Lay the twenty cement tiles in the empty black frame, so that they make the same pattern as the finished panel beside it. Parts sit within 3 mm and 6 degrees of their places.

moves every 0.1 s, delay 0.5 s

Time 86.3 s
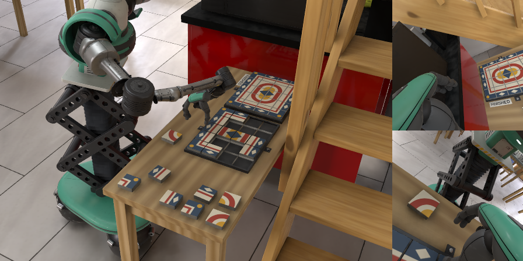C537 R494759606500600500414500552062t515508624i524585626m507586626r490541564l479539558e451701555 L534678721499600500401499514096t515512623i521394624m504394625r487393622l472396602e475685778

R492505495
R497502498
hold
hold
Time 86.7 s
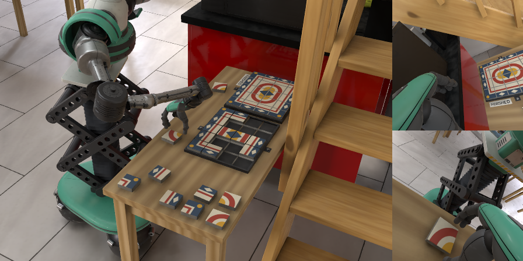C537 R479762599500600501416500554062t515508624i524585626m507586626r490540566l478539559e435698546 L534678721499600500401499514096t515512623i521394624m504394625r487393622l472396602e475685778

R501503500
R501506500500500501500
R500510500
R500511500t500503500i500498500m499497500e503500501
R500508501t500505500i500495500m499495500
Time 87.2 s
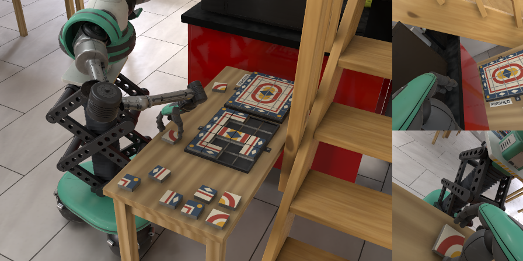C537 R478763598500600500416500554062t515508624i524585626m507586626r490540566l478539559e433698545 L534678721499600500401499514096t515512623i521394624m504394625r487393622l472396602e475685778

R500504500m500495500
Rt500504500i500495500m500495500
Rt500504500i500500499m500499500
R500499500t501508499i500497499m500496499
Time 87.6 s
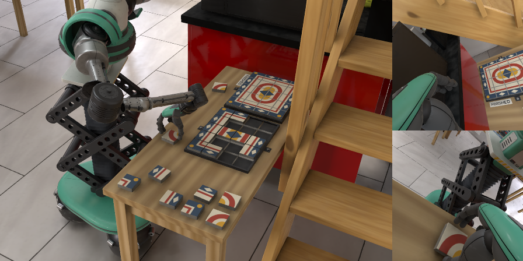C537 R478767598499600500416499554060t515509625i524584626m506584626r490540566l478539559e434699546 L534678721499600500401499514096t515512623i521394624m504394625r487393622l472396602e475685778

R500498500t502524496i499489499m500489497r500500498l501500498
R500491500t503537490i498481497m500482494r500500497
R501483500t503540488i498479496m499480494l501501497
R508480499501499500500t503540488i498478496m499479494r500500497
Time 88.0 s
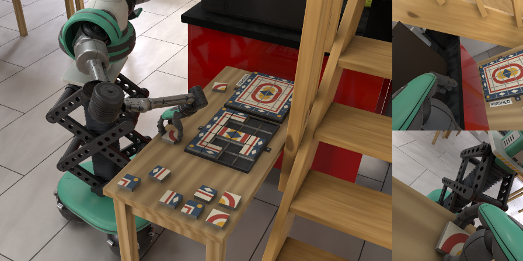C537 R478768598499600500416499554054t515512625i524580625m506580626r490540566l478539559e434698546 L534678721499600500401499514096t515512623i521394624m504394625r487393622l472396602e475685778

R519481496501499501500t503538489i498479496r500500497l501500498
R539483491502498503500t502533491i499482497m500482495l500500498
R555486487502497504500t502528494i499485498m500486497r500500497l500500498
R565493486503496504500t501521496i499489499m500489498l500500498
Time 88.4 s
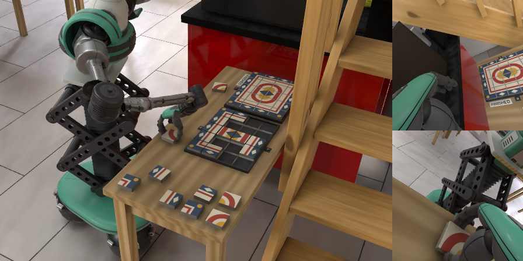C537 R478764598499600500416499554050t515515624i524580625m506580625r490540563l479540556e434698545 L534678721499600500401499514096t515512623i521394624m504394625r487393622l472396602e475685778

R566499486502496504500t500515498i499492500m500492499r500501497l500501498e557503538
R560504488502496504500t500511499i499494500m500493499l500501498e556495543
R551505489501497503500t500510499m500494499e551492546
R536507492501498501500t501515498i500492499m500492498r499501499l500501499
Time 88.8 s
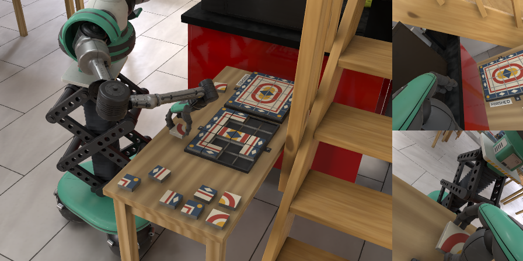C537 R495758594495600503414494551050t515514624i524579625m506579625r490540560l479540554e444699550 L534678721499600500401499514096t515512623i521394624m504394625r487393622l472396602e475685778

R523506495500498500500t502523496i499489498m499489497
R511505497t502530493i499485497m499485496r499501499
Rt503531493r500501499
hold
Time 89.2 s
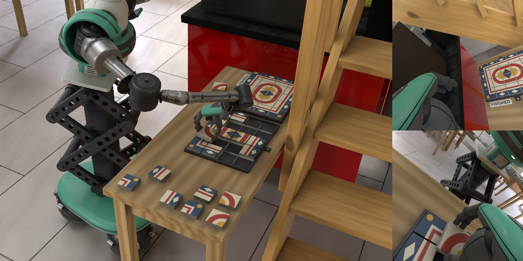C537 R518759590488599507413487547052t515513624i524579626m507579625r490541557l479541552e466699567 L534678721499600500401499514096t515512623i521394624m504394625r487393622l472396602e475685778

Rt502529494i499486498
Rt502527494m500487497
Rt502525495i499488498m500488497
Rt502522496i499489499m500489498
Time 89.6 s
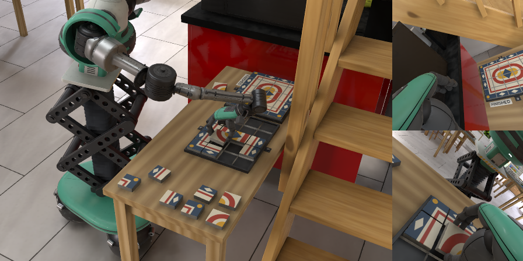C537 R523761589488599507412487546050t515514624i524579625m506579625r490542556l478542551e472699576 L534678721499600500401499514096t515512623i521394624m504394625r487393622l472396602e475685778

Rt501521497i499490499m500490498
Rt501520497
Rt501519497i499490499m500490498
Ri499491499m499491498
R500501500500501501500t501521497i499490499m499490498
R500504499t502523496i499488498m499489497
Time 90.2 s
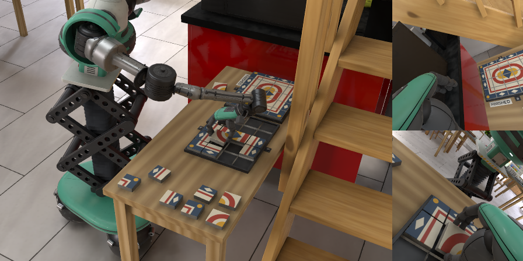C537 R523761589489599506412487546051t515513624i524579625m507579625r490543556l478542551e472699576 L534678721499600500401499514096t515512623i521394624m504394625r487393622l472396602e475685778

R500507500499500501500t502525495m500488497
R500508500
R500507501
R500504500
R500502500
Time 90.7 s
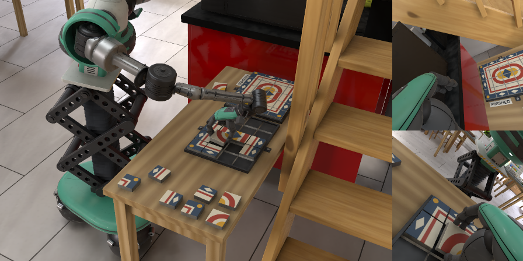C537 R523762589488599506412486546051t515513624i524579625m506579625r490543556l478542551e473699577 L534678721499600500401499514096t515512623i521394624m504394625r487393622l472396602e475685778

hold
hold
hold
R499500500t501514499i499493500m500493499
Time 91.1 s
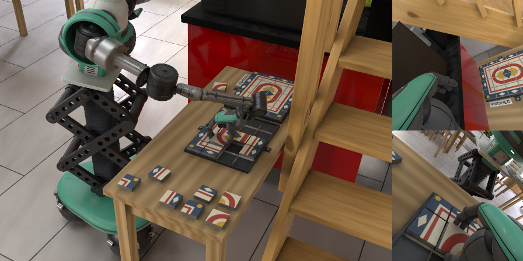C537 R523765589487599505412486546051t515514624i524579625m506579625r490543556l478542551e473700579 L534678721499600500401499514096t515512623i521394624m504394625r487393622l472396602e475685778

Rt500501500i500499500m500499500
R500500500t500499500i500501500m500501500
R500498500t500499500i500502500m500502500
R500491500t500499500i500502500m500502500
R499483499500501500500t500498500i500503500m500502500e497489490
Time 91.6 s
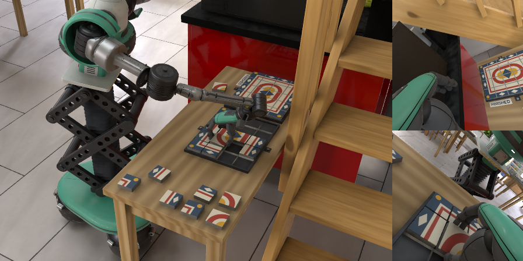C537 R523765589488599505412487546051t515513624i524579625m506579625r490543556l478542551e473700579 L534678721499600500401499514096t515512623i521394624m504394625r487393622l472396602e475685778

R494480495500504500500t500496500i500504500m500504500r500498503l500499503e490487479
R485482490499509500500t500497500r500498506e480490468
R470487480498517500500r500498506l501497504
R458490471497524499500r500500502l501499504
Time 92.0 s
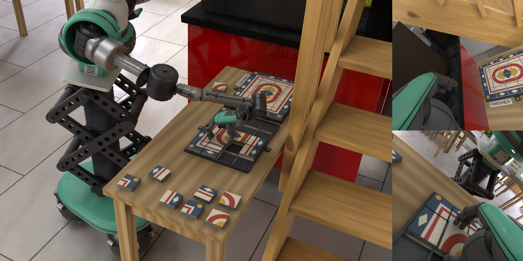C537 R523764589488599505412487546055t515511624i524581626m506581626r490543556l478542551e473700578 L534678721499600500401499514096t515512623i521394624m504394625r487393622l472396602e475685778

R449495466496528499500r500500502l501499504
R446497465496530499500r500500502
R446499465497531499500r500499503l500500502
R446500465498531499500r500500502
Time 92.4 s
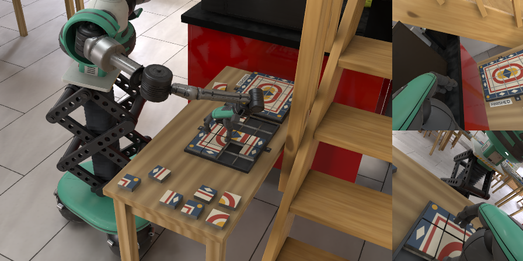C537 R515757583489599505421488561062t515508625i524585626m506585626r490540562l479539555e465696565 L534678721499600500401499514096t515512623i521394624m504394625r487393622l472396602e475685778

R446503465498531499500r500500502l500500501
R446506465498531499500
R447507465498530499500
R447507465498530499500e436474505
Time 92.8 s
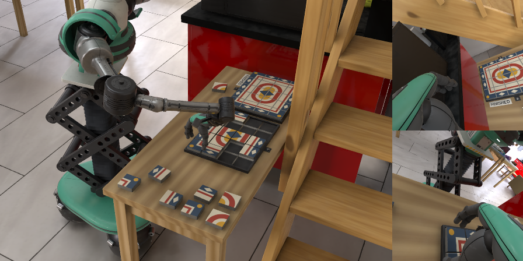C537 R497756570492600503448493585062t515508625i524585626m506585626r490540564l479539558e436692545 L534678721499600500401499514096t515512623i521394624m504394625r487393622l472396602e475685778

R447507465498530498500
R448507466498530498500
R453507469499526499500
R461507474499522499500
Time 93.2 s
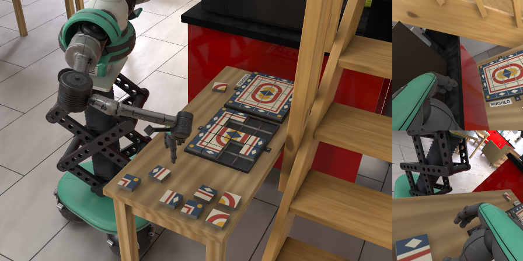C537 R475758556495600503489497599062t515508625i524585626m506585626r490540566l479539559e407683540 L534678721499600500401499514096t515512623i521394624m504394625r487393622l472396602e475685778

R473507482499515499500
R483507489499509499500
R493504495500504500500
hold
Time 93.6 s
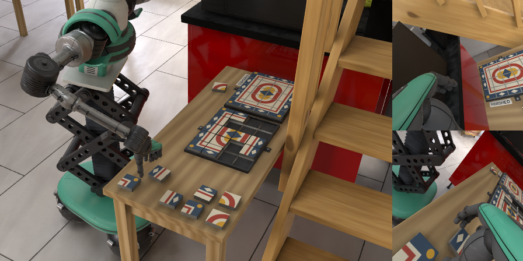C537 R453761540499600501533499594062t515508625i524585626m506585626r490540566l479539559e385673545 L534678721499600500401499514096t515512623i521394624m504394625r487393622l472396602e475685778

R500500500500500500500
hold
hold
R501502501
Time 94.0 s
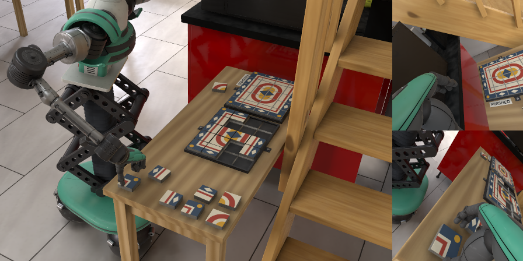C537 R447763536500600501545500589062t515508625i524585626m506585626r490540566l479539559e379671548 L534678721499600500401499514096t515512623i521394624m504394625r487393622l472396602e475685778

R501506501
R501510500
R500511500t500502500i500498500m500497500
R500508500t500505500i500495500m500495500
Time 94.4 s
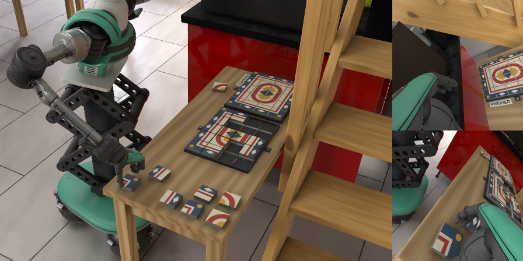C537 R447763536500600500545500589062t515508625i524585626m506585626r490540566l479539559e379671548 L534678721499600500401499514096t515512623i521394624m504394625r487393622l472396602e475685778

R500505500m500495500
Rt500504500i500495500m500495500
Rt500499500i500496500m500496500
R500499500t501514498i499493499m500493498r500500499l500500499
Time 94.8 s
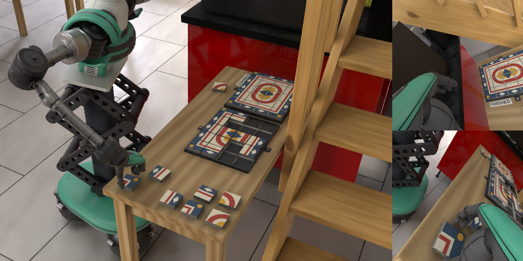C537 R447767536500600501545500590062t515508625i524585626m506585626r490540566l479539559e381672547 L534678721499600500401499514096t515512623i521394624m504394625r487393622l472396602e475685778

R500497500t502531494i499487498m499487496r500500497l501500497
R499490500t504543488i498482496m499482494
R501484500500501500500t503540488r500500497
R508481502500504500500t503539489i498480496m500480494r500500497l501500498
R518481505500509500500t502535491i499481497m500482495l500500498
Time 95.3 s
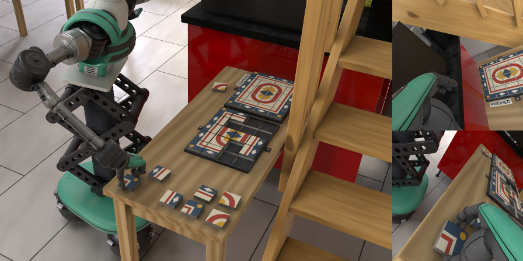C537 R447768536500600500545500589054t515510625i524579626m506579626r490540566l479539559e381673547 L534678721499600500401499514096t515512623i521394624m504394625r487393622l472396602e475685778

R536483510500517500500t501529493i499484497m500485496r500500497l500500498
R552486514500525500500t501523496i499488499m500488498r500500497l500500498
R562491517500529500500t501517498i499491499m499491499l500501498
R564496517500531500500t501513499i499494500m499493499r500501498l500501498
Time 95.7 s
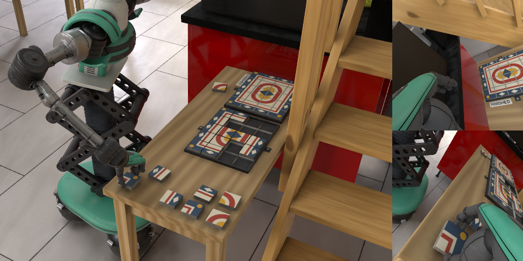C537 R448763536500600500547500589050t515514624i523579625m506579625r490540562l479539556e380671548 L534678721499600500401499514096t515512623i521394624m504394625r487393622l472396602e475685778

R564499518500531499500t500510499i500495499m500494499r500501498l500501498
R563500517499530499500
R559499516499528499500t501517498i500492499m500492498r499502499l500501499
R556499516499527499500t502525496i499488499m499488497
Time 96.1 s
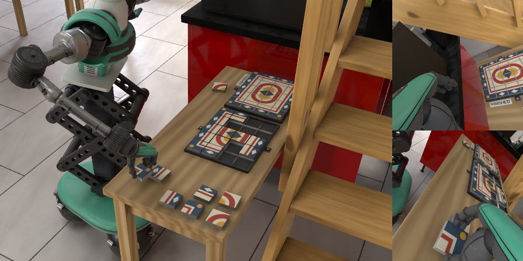C537 R467757542499600500571500570051t515513624i524579626m507579626r490540559l479539553e383671547 L534678721499600500401499514096t515512623i521394624m504394625r487393622l472396602e475685778

R555499515500527499500t502530494i498486498m499486496
R557499515500528499500r500501499l500501500
R560500515499529499500t502527495
R563501516499531499500t502526495i499487498m500487497
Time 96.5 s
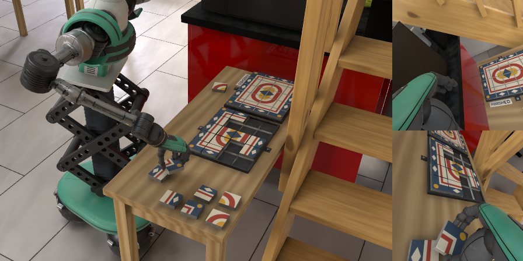C537 R489757548499600500592501540052t515512624i524579625m507579626r490541557l478540552e395674542 L534678721499600500401499514096t515512623i521394624m504394625r487393622l472396602e475685778

R563504516499531499500t502525495
R557505514498527499500i499488498m500488497
R546506512498522499500t502524496
R531506508499516499500t501523496i499489498m500489497
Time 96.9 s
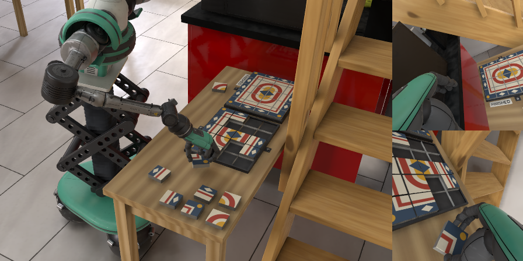C537 R514758556499600502600501498050t515513625i523578626m506578625r490543556l478542551e411685540 L534678721499600500401499514096t515512623i521394624m504394625r487393622l472396602e475685778

R518506505499510500500
R508504502t501522496
hold
hold
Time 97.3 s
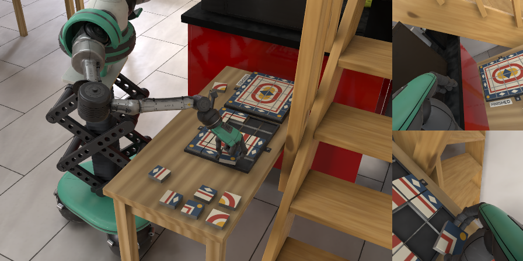C537 R535759561499600501594501465051t515513624i523578625m506578625r490543556l478542551e433701546 L534678721499600500401499514096t515512623i521394624m504394625r487393622l472396602e475685778

Rt502524496
Rt502525495i499488498m499488497
hold
hold
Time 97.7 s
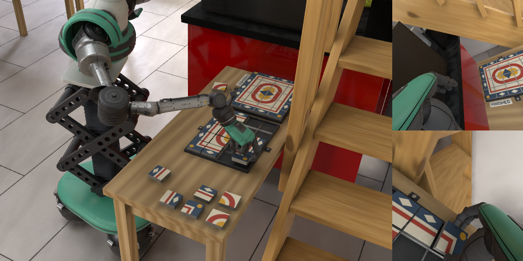C537 R542762564499600500589501454051t515513624i524578625m506578625r490543556l478542551e439704549 L534678721499600500401499514096t515512623i521394624m504394625r487393622l472396602e475685778

R500501499
R501503498
R501506499t501524496
R500509500
R500509500t501523497i499489499m500489498
R500507500
hold
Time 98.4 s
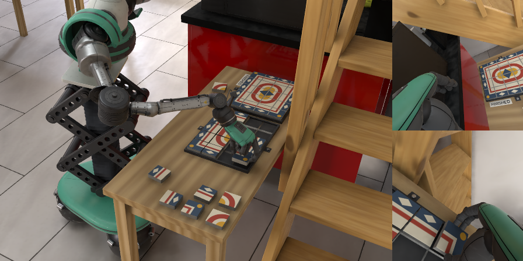C537 R542763563500600500589501454051t515513624i523578625m506578625r490543556l478542551e439704549 L534678721499600500401499514096t515512623i521394624m504394625r487393622l472396602e475685778

R499501500
hold
hold
R500500500t501518498i500491499m500491498
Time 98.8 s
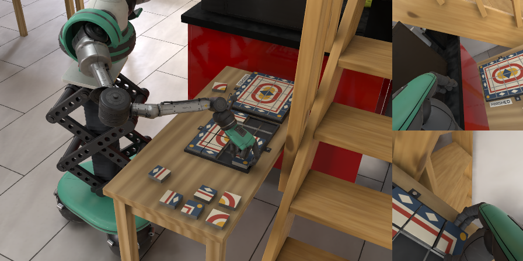C537 R542766563499600500589501454051t515513625i523579626m506579626r490543556l478542551e439705550 L534678721499600500401499514096t515512623i521394624m504394625r487393622l472396602e475685778

Rt500506500i500497500m500497500
Rt500499500i500501500m500501500
R500498500t500499500i500502500
R500491500t500499500i500502500m500502500
R499483499t500498500i500502500m500502500
R497479494t500496500i500505500m500506500r500499501l500499501
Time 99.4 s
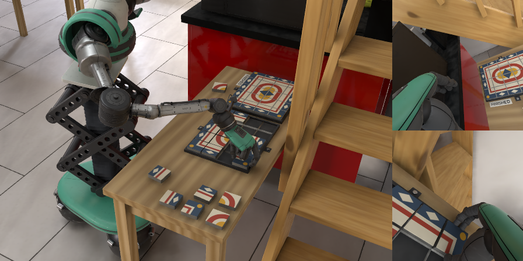C537 R542767563499600500589501454052t515512625i524579626m506579626r490543556l478542551e439706550 L534678721499600500401499514096t515512623i521394624m504394625r487393622l472396602e475685778

R495482486t500497500r500497503l500500503
R491487471500499500500t500499500r500498506l500499504
R487493457500498500500m500501500r500499504l501498506
R484499449500498500500r500500503
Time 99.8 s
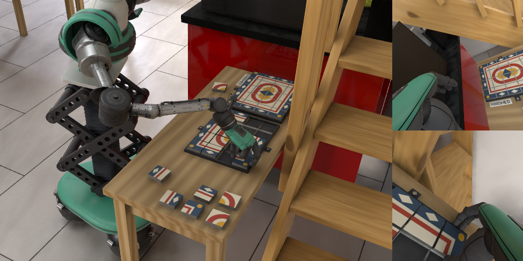C537 R542763563500600500589500454056t515510625i524581626m506581626r490543556l478542551e439705549 L534678721499600500401499514096t515512623i521394624m504394625r487393622l472396602e475685778

R483504448500498500500r500500502l500500502
R483507447500498500500r500500502l500500502
R484507448500498500500r500500502
R486507454r500500502l501499502
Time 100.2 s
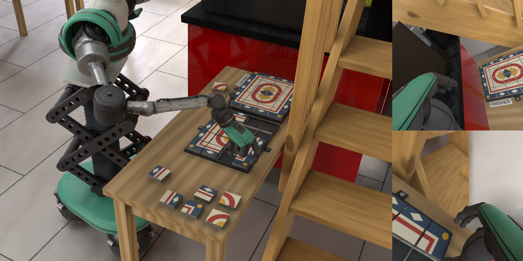C537 R539758552500600500589500455063t515508625i524585626m506586626r490540561l478541556e434701546 L534678721499600500401499514096t515512623i521394624m504394625r487393622l472396602e475685778

R488507462500499499500r500500502
R491507473r500500502
R495506483500499500500
R498503493
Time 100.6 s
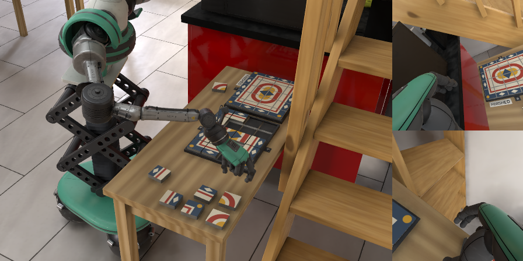C537 R532761528499600500591501458063t515508625i524585626m506586626r490540564l478540559e427698543 L534678721499600500401499514096t515512623i521394624m504394625r487393622l472396602e475685778

R500501498
hold
R500500500
hold
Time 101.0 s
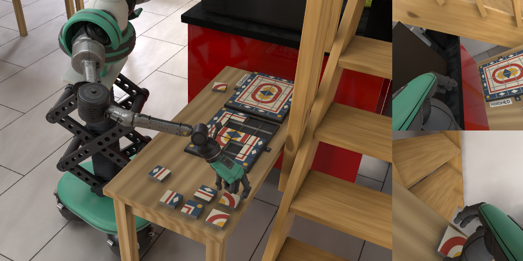C537 R529763518500600501591500459063t514508625i524585626m506586626r490540566l479539560e425697543 L534678721499600500401499514096t515512623i521394624m504394625r487393622l472396602e475685778

R500503501
R500507501500501500500
R500511501
R500511500t501501500i500498500m500497500
R500508499t501507500i500496500m500495500
R499505499t500509500i500496500m500495500
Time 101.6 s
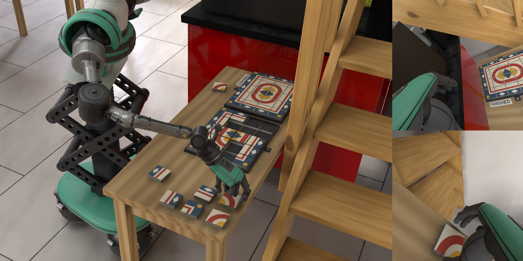C537 R529763518500600500591500459063t514508625i524585626m506586626r490540566l479539560e426698543 L534678721499600500401499514096t515512623i521394624m504394625r487393622l472396602e475685778

Rt500503500i500496500m500494500
R500500501t500498500i500495500m500499500
Rt500506499i500497500m500495499l500500499
R500497500t502525496i499491499m500489497r500500498l500500498
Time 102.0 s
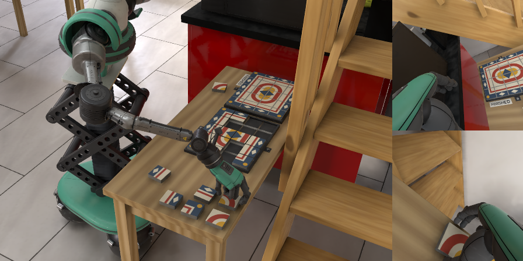C537 R530768518500600500591500459061t515508625i524584626m506584626r490540566l479539560e426699544 L534678721499600500401499514096t515512623i521394624m504394625r487393622l472396602e475685778

R500490500t503540489i498484497m500483494r500500497l501500497
R500483501t504541488i498481497m500481494
R501480506500505499500i498479496m499479494r500500497l501501497e497490497
R501481514500511500500t503536489i499480496m499480494r500500497
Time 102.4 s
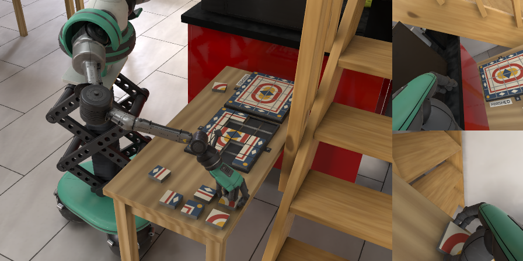C537 R529768518500600500591500459054t515511625i524580626m506580626r490540566l479539560e426700544 L534678721499600500401499514096t515512623i521394624m504394625r487393622l472396602e475685778

R504483528501520500500t502531492i499483497m499483496l500500498
R505485541502529500500t501524495i499487498m500486497r500500497l500500498
R507490549502535500500t501519497i499490499m500489498l500500498
R507495551502537500500t500514498i500493499m500491498r500501497l500501498
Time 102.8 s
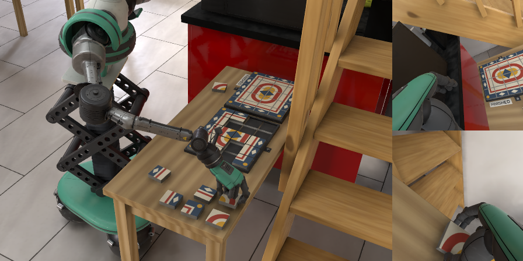C537 R530764518500600500591500458050t515515624i523580626m507580625r490540563l479539557e425697543 L534678721499600500401499514096t515512623i521394624m504394625r487393622l472396602e475685778

R508498551502538500500t500512499i500494500m500493499l500501498
R507499552502538500500t500511499i500495500m500494499r500501498l500501498
R507500552503538501500t501518497i499493499m500491498r500501499e545517526
R506500553503537502500t501526495i499488498m500487497r500502499e547515531
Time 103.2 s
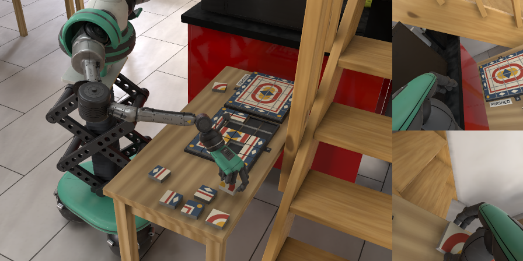C537 R531758531501600502573501432050t515514624i524580626m506580625r490540560l479540554e428698544 L534678721499600500401499514096t515512623i521394624m504394625r487393622l472396602e475685778

R507501553503537502500t502531493i499486497m500485496l500501500e547514537
R506504552503536502500t502531493i499485498m499484496
R506505546504533502500i499486498r499501499e538506537
R505507539503527502500t502529494m499485496e532492527
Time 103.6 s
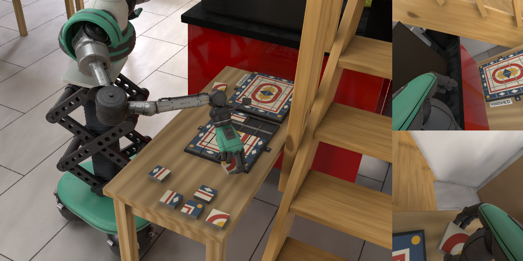C537 R533757551503600504529503404052t515513625i524580626m506580626r490541557l478541552e444706552 L534678721499600500401499514096t515512623i521394624m504394625r487393622l472396602e475685778

R503506527502519502500t502527494i499487498m500486496e522487517
R502506516501512501500t502525495i499488498m500487497e513492511
R500504507t502523496i499490499m500488498e506497506
R500501502501502500500t502522497m500489498
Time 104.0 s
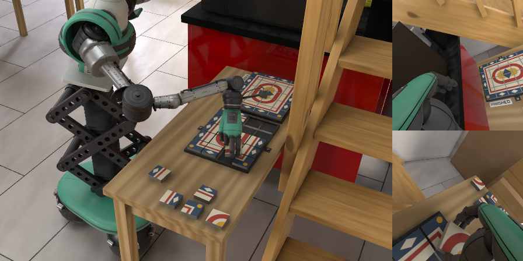C537 R536758572504600507478508403050t515514624i524579625m506579626r490543556l478542551e460710567 L534678721499600500401499514096t515512623i521394624m504394625r487393622l472396602e475685778

Rt502521497i499491499
Rt501520497
hold
Rt501521496
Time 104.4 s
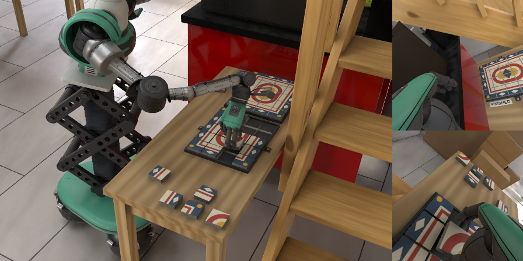C537 R537761582504600508454509411051t515514624i524579625m506579625r490543556l478542551e467707573 L534678721499600500401499514096t515512623i521394624m504394625r487393622l472396602e475685778

Ri499490499m499489497
hold
Rt502524496i499489499m499487497
Rt502526495i499488499m500486497
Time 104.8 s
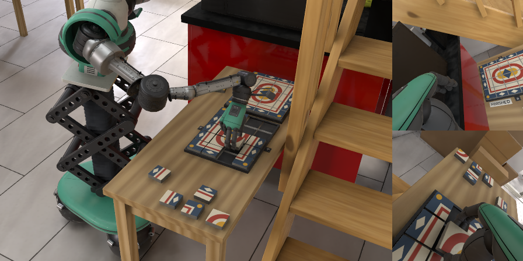C537 R537761582504600509454510412051t515514625i524580625m507580626r490543556l478542551e467707573 L534678721499600500401499514096t515512623i521394624m504394625r487393622l472396602e475685778

R500500500t502528494i499487498
R499503500501500500500
R499506499502499501500t501526495
R499508499502499501500t501525495i499488498m499487497
R500508499
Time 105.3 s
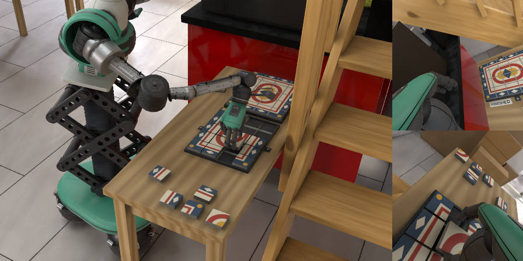C537 R537761582504600509454510412051t516514625i524580626m506579626r490543556l478542551e467707573 L534678721499600500401499514096t515512623i521394624m504394625r487393622l472396602e475685778

R500507500t501523496i499489499m499488497
R500504500i499490499
Rt501522496
hold
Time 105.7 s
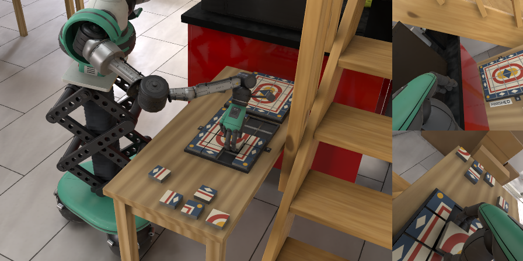C537 R536764582503599511455511412051t515514625i524579625m506579626r490543556l478542551e466708573 L534678721499600500401499514096t515512623i521394624m504394625r487393622l472396602e475685778

hold
R500501500t500511499i500495500m500494499
Rt500501500i501500500m500499500
Rt500499500i500501500m500501500
